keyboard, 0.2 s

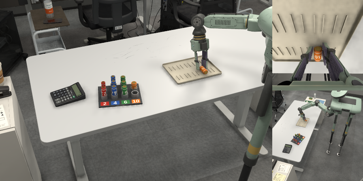R 348 927 1436, 11 95 -28, 93 0 37, 29. Base. Camera 956, -1 61 80, 100 1 0

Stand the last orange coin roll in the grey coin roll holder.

> e1 x14
